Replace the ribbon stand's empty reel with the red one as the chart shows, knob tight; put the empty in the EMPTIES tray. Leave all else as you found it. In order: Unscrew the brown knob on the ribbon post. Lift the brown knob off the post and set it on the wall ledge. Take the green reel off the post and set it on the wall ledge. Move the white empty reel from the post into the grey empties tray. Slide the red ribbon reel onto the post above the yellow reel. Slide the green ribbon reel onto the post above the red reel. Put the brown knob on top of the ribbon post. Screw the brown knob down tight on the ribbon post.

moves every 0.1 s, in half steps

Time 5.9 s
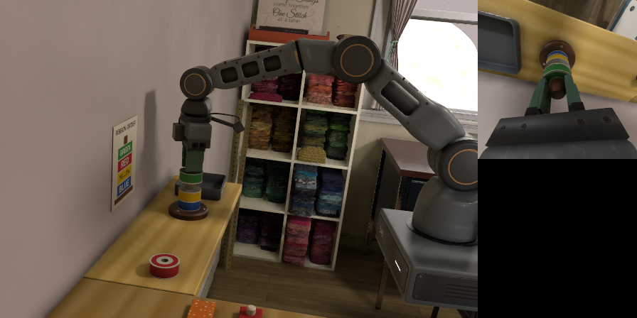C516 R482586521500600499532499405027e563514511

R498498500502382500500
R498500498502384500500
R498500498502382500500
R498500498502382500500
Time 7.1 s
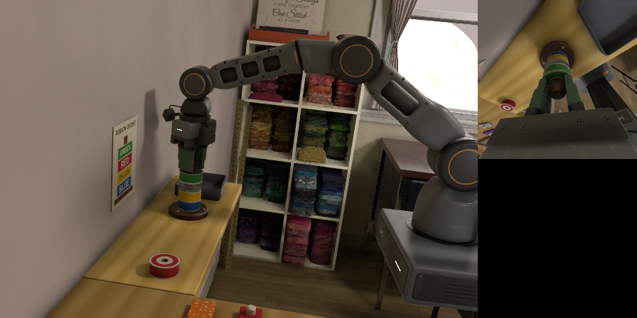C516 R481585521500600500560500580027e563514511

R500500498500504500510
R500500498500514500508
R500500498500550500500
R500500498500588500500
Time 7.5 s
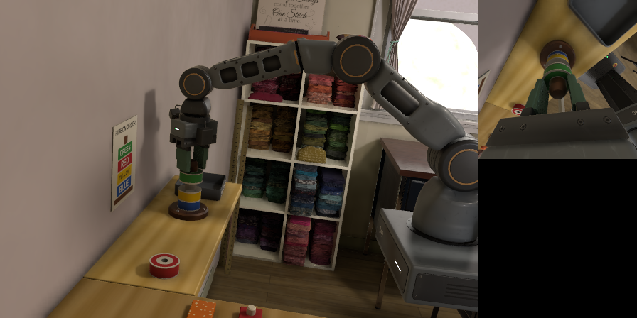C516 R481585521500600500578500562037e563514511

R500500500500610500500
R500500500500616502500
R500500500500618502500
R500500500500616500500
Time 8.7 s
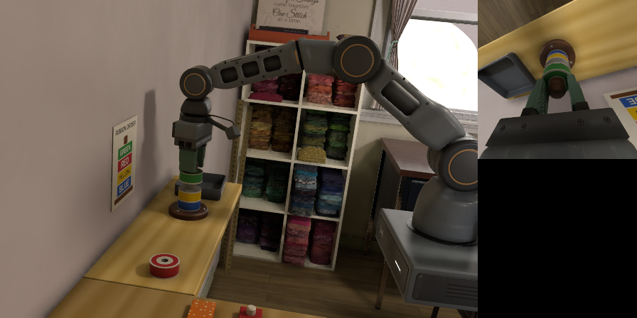C516 R481585521500600500459500409035e563514511

R500500500498616500500
R500500500500618500500
R500500500500618500500
R500502500500618502500
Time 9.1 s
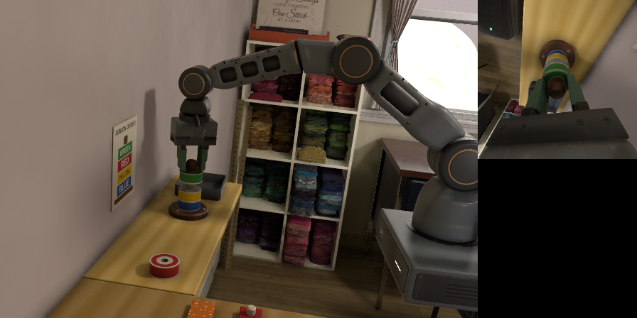C516 R481585521501600500406500465035e562515511

R502502500500616502500
R502500500500616500500
R500498500500612500500
R498500500500602502488
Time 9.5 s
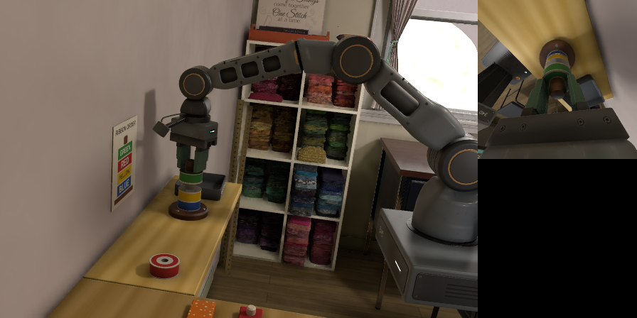C516 R481586521500600500418500557035e563515511

R500500500500566502500
R500500500500520500500
R500498500500460500500
R500500500500410500500
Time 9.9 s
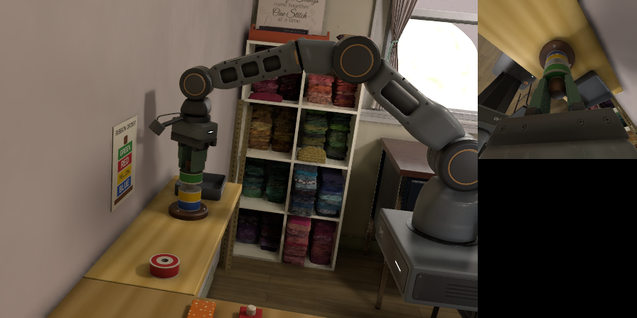C516 R481586521500600500416500554027e563514511

R500500500500388498500
R500500500500382498500
R500500500500382500500
R500500500500382500500
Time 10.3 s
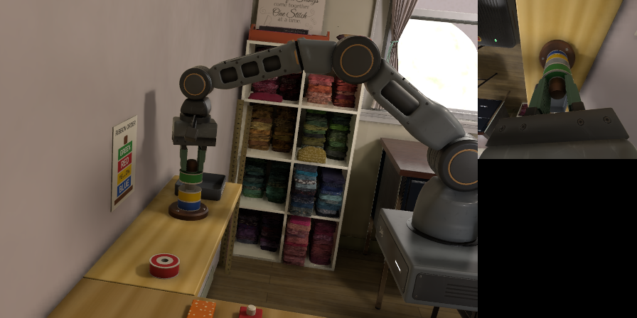C516 R482586521500600500405500469027e563514511

R500500500500382498500
R500500500500382498500
R500498500500382500500
R500498500502382500500
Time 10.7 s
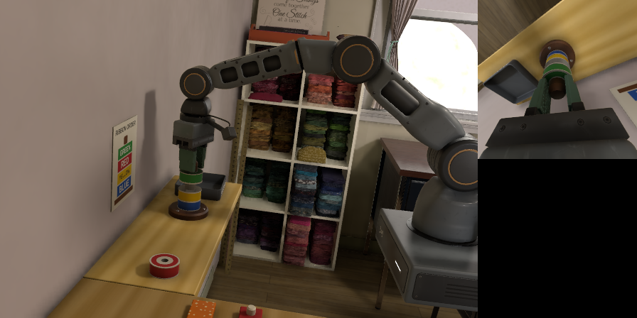C516 R482585521500600500465500406027e563514511

R500500500502384500500
R500500500502382498500
R500500500502382498500
R500500500502382498500
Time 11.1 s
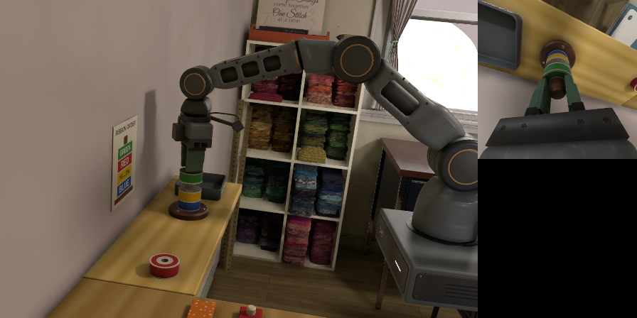C516 R482585521500600500541500409027e563514511

R500500500502382500500
R500500500502382500500
R500500500502384500500
R500500500502384500500
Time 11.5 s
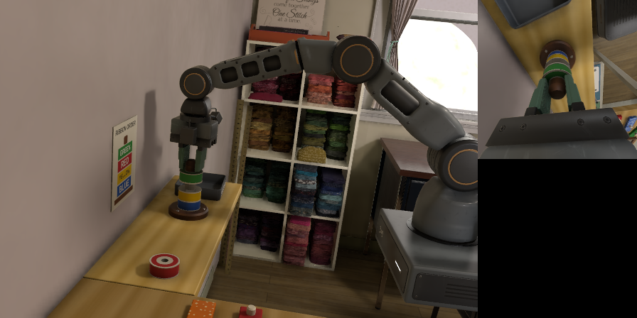C516 R482585521500600500599500485027e563514511

R500500500500382500500
R500500500500382498500
R500500500502384498500
R500500500502394500500
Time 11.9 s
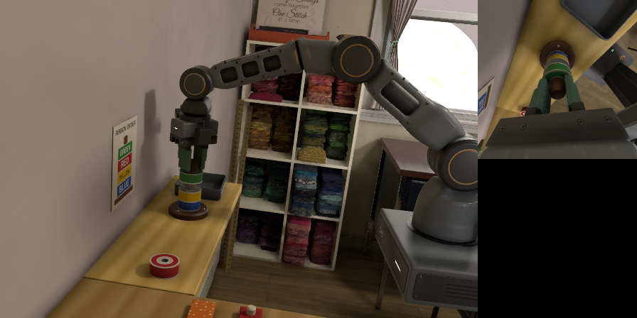C516 R481585521500600500574500567027e563514511

R500500500500434500500
R500500500500476498500
hold
R500500500500500500500
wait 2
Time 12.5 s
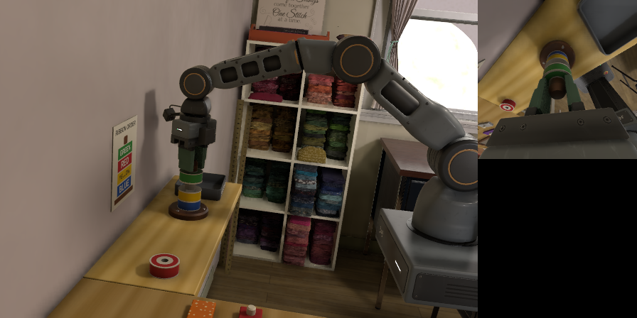C516 R481585521500600500560500580027e563514511

R500500500500504500510
R500500500500514500508
R500500500500550500500
R500500500500588500500
